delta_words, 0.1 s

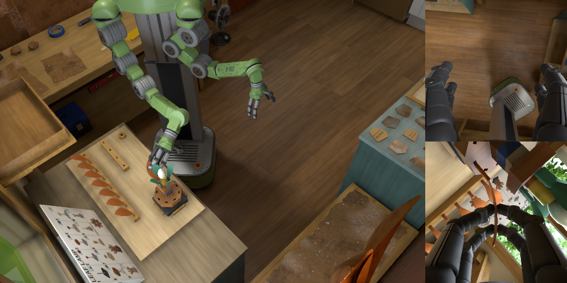R -345 1348 882, -46 38 -80, 48 -64 -59, 0, tips 18 -7 146, 18 7 146, -18 7 146, -18 -7 146. L 163 1422 1280, 18 98 -10, -70 5 -71, 126, tips 18 74 147, 18 -74 147, -18 -74 147, -18 74 147. Base. Camera 1540, -5 80 60, 100 6 0

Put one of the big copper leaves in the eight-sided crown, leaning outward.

R right 0 tipaway 0t500521488i500469481m500471482r500531480 L right 0 B500500500
